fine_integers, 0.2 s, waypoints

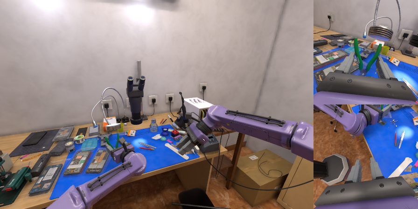R 548 -288 138, 17 65 -74, 98 -22 3, 28. L 750 -9 87, 92 40 -7, 40 -92 -2, 64. Camera 138 -31 517, 89 -31 -34, -33 -94 0
54766,-28760,13804,-20071,-16267,-8119,2846,75013,-859,8696,-20684,-4075,-19210,6353

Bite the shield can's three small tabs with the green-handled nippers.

54758,-28761,13804,-20070,-16268,-8118,2846,74918,-933,8600,-20675,-4064,-19219,6336
